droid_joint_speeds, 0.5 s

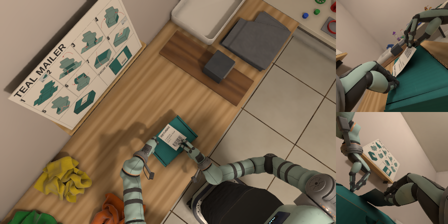R joints 30 11 -47 102 -56 -70 107, 547 -17 120, 92 4 -39, 40 -14 91, 0, tips 14 34 105, 22 39 105, 4 45 105. L joints 92 44 -98 62 -22 43 91, 630 65 89, 1 -34 -94, -34 88 -32, 0, tips 11 -40 102, 18 -39 105, 3 -42 104. Torso joints 197. Base. Camera 526 97 1197, 15 -15 -98, -69 -72 0

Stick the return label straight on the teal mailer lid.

[0.04, -0.03, 0.07, 0.05, 0.19, 0.02, -0.20, 1.00, 0.002, 0.001, -0.001, 0.000, -0.001, 0.000, 0.000, 0.000, 0.000, 0.00, 0.00, 0.00, 0.00, 0.00, 0.00, 0.00, 1.00, -0.002, 0.002, 0.000, 0.002, -0.001, 0.001, 0.000, -0.001, 0.002, 0.000, 0.000, 0.000, 0.000]
